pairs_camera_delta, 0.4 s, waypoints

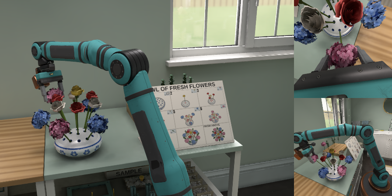R -435 -3 1511, 22 97 4, -70 19 -69, 76. Base. Camera 1423, -1 -95 -30

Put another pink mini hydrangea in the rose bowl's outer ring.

position x=+18 y=+33 z=-5 rotation rx=-0.6 ry=+0.4 rz=+0.0 grip=-3 | base forward=+0 left=+0 turn_left=+0.0
